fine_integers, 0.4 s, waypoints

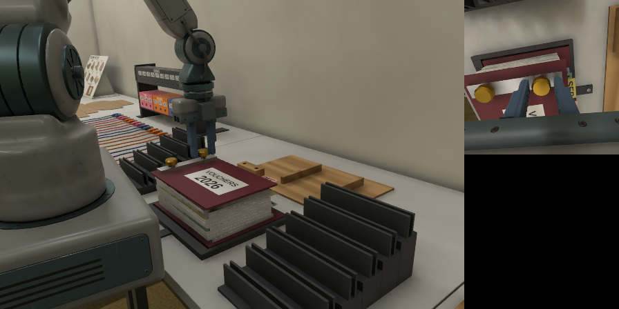R 376 226 118, 0 -1 -100, 100 5 0, 33. Base. Camera 73 -509 364, 43 85 -31, 88 -47 -5
37567,22604,11804,21560,22761,-21,3275,0,0,0

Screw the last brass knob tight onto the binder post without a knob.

37557,22665,11970,9590,29898,-46,3275,1,1,-11
